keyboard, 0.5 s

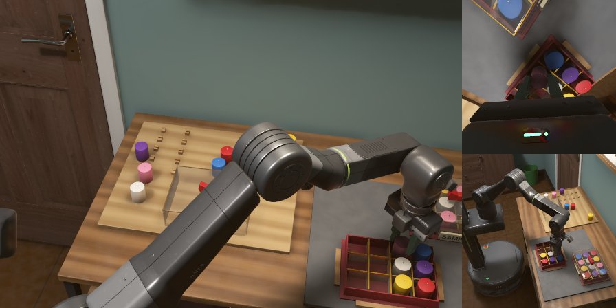R 389 990 777, 0 100 0, 57 0 -82, 35. Base. Camera 1066, 0 68 73, 100 -1 0

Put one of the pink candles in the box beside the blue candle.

> f14 z15
